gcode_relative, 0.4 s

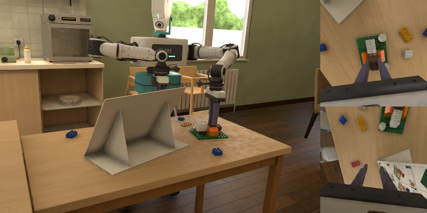R 410 -181 127, 0 0 -100, 97 -22 0, 46. L 531 63 66, 0 0 -100, -97 23 0, 30. Base. Camera 1562 -798 482, -85 46 -26, 46 88 4

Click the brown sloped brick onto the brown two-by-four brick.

T2 G91 G1 X0.3 Y-0.1 Z-11.5 A0.0 B0.0 C0.0 S0.0
